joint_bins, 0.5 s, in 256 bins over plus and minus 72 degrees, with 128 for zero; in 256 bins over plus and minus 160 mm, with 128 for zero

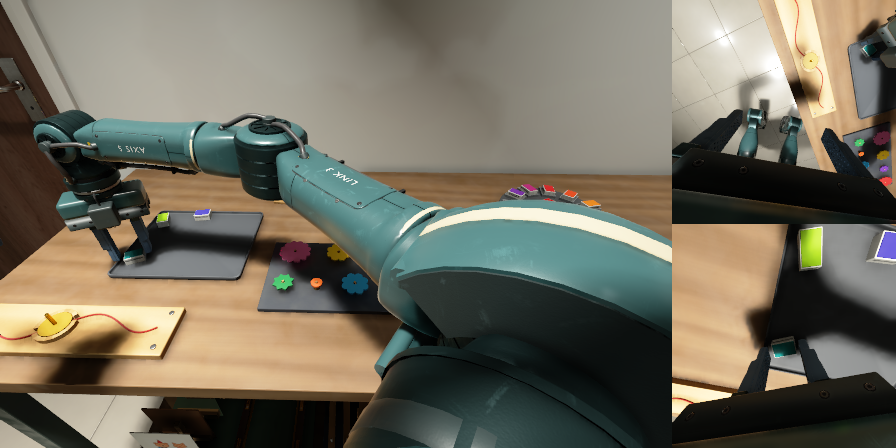R joints 91 19 -89 46 -89 91 56, 624 -185 30, 0 1 -100, -47 -88 -1, 40. L joints 122 10 -98 74 -59 96 -116, 462 4 225, 0 0 -100, 0 -100 0, 110. Torso joints 255. Base. Head -54 37. Camera 80 -70 397, 47 -65 -60, -81 -59 0

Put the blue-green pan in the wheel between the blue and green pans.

127 128 128 128 128 127 128 93 128 128 128 128 128 128 128 255 128 128 128 128 128 128
